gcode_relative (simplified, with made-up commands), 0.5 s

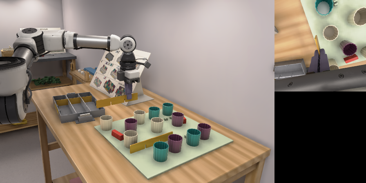R 713 160 122, 3 0 -100, -6 -100 0, 2. Base. Camera 218 -647 467, 53 79 -32, 84 -55 3

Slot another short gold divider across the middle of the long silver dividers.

G91 G1 X-41.9 Y109.6 Z1.9 A-0.2 B-1.0 C-1.9 S0.1
